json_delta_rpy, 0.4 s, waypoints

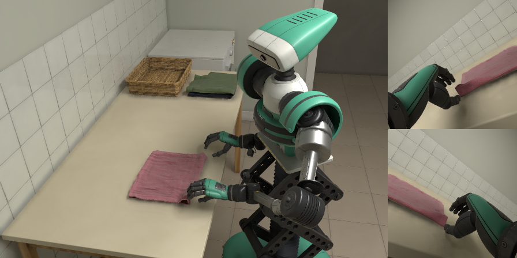R 250 -224 48, 67 -28 -68, 58 -38 72, 37, tips 15 21 124, 21 73 125, 4 72 125, -13 73 121, -28 75 109. L 395 50 49, 63 -38 -68, -63 27 -73, 37, tips 15 -21 125, 21 -72 125, 4 -73 126, -13 -73 122, -28 -75 109. Base. Camera 676 1178 1046, -21 -83 -52, -96 27 -4

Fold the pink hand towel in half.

{"right": {"position": {"x": 10.5, "y": -26.8, "z": 6.9}, "rotation": {"roll": -0.1, "pitch": 0.0, "yaw": 2.9}, "grip": 0.63, "thumb": {"thumb_x": 0.0, "thumb_y": -12.0, "thumb_z": 0.0}, "index": {"index_x": 0.0, "index_y": 12.0, "index_z": 0.0}, "middle": {"middle_x": 0.0, "middle_y": 12.0, "middle_z": 0.0}, "ring": {"ring_x": 0.0, "ring_y": 12.0, "ring_z": 0.0}, "little": {"little_x": 1.0, "little_y": 10.0, "little_z": 0.0}}, "left": {"position": {"x": 8.4, "y": -9.4, "z": 15.7}, "rotation": {"roll": 1.5, "pitch": 3.0, "yaw": -2.3}, "grip": 0.63, "thumb": {"thumb_x": 0.0, "thumb_y": 12.0, "thumb_z": 0.0}, "index": {"index_x": 0.0, "index_y": -12.0, "index_z": 0.0}, "middle": {"middle_x": 0.0, "middle_y": -12.0, "middle_z": 0.0}, "ring": {"ring_x": 0.0, "ring_y": -12.0, "ring_z": 0.0}, "little": {"little_x": -0.1, "little_y": -12.1, "little_z": 0.2}}}
